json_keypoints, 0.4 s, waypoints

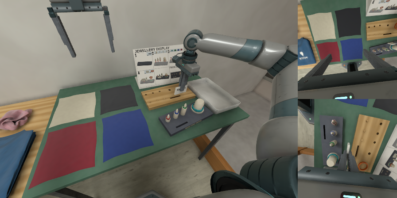R 557 -388 164, 1 0 -100, 100 4 1, 7. L 612 16 410, 0 0 -100, 0 -100 0, 128. Base. Head -20 43. Camera 134 -31 566, 68 -25 -68, -34 -94 0
{"right": {"points": [555.9, -387.8, 284.0, 543.7, -388.8, 163.9, 570.4, -387.9, 164.1]}, "left": {"points": [612.0, 15.5, 530.2, 611.7, -58.3, 410.1, 611.7, 89.7, 410.3]}, "base": [0.0, 0.0, 0.000], "head": [-0.352, 0.750]}

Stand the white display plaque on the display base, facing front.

{"right": {"points": [418.2, -335.0, 271.6, 406.5, -336.6, 151.6, 430.4, -334.0, 151.6]}, "left": {"points": [611.9, 16.1, 530.0, 611.7, -57.8, 409.8, 611.7, 90.2, 410.1]}}
